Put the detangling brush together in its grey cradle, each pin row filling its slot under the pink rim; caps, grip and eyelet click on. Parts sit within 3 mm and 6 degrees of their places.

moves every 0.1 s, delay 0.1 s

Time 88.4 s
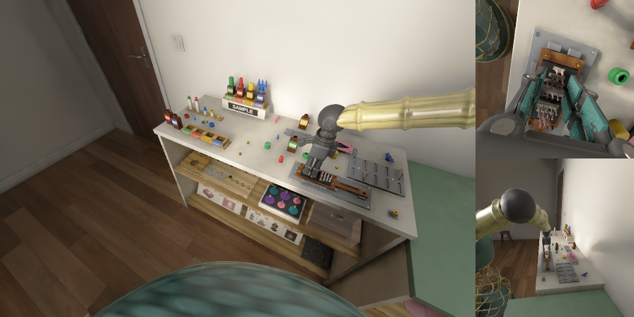C545 R571640368501600500548500588035e650529294 E510545

hold
R500502500
R500505500
R499505500
R499503500500501500510
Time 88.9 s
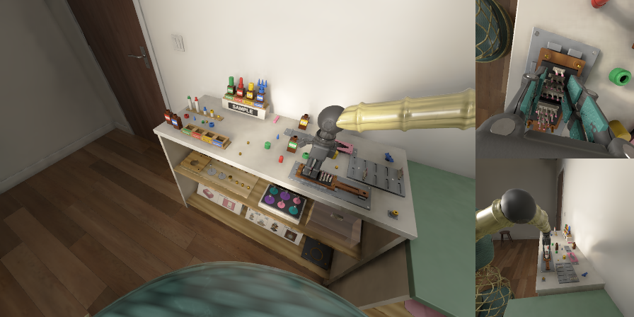C545 R571642368501600500548500588035e649530295 E510545

hold
hold
hold
R500499500
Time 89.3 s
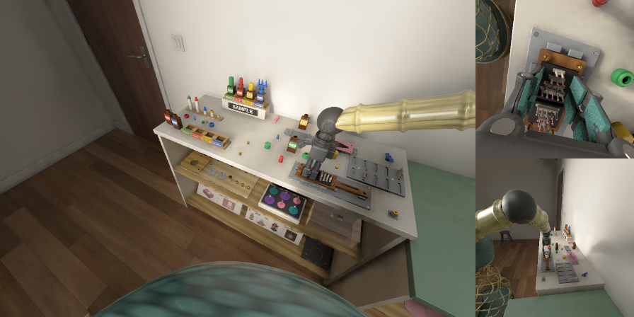C545 R571643368501600500549500587046e649530295 E510545

R500494500e503501496
R500488499
R503479499
R509473500500500500506
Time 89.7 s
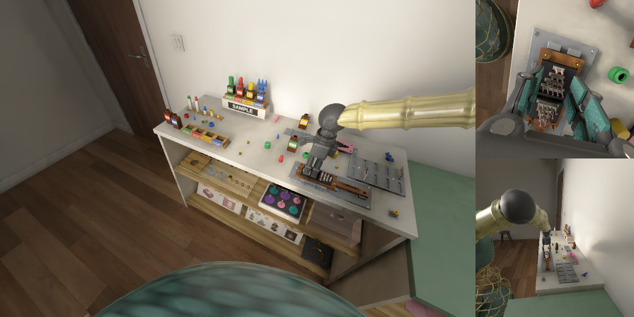C545 R571638368501600500548500587046e650529294 E510545

R527482500e516501477
R544494499500500500509e524511471
R553502499e526515469
R553503501500500500504e523515470
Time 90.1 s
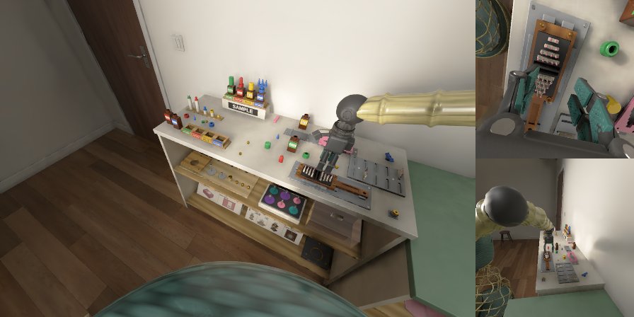C545 R585632368500600500548500587058e656529284 E510545

R552503500e520514471
R552502499e519514471
R550502499
R546503500
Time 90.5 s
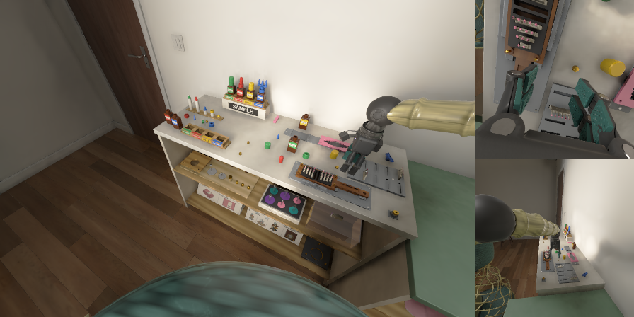C545 R608634368500600500548500587062e666536271 E510545

R537504500
R528504500e508510487
R518506500
R509507500
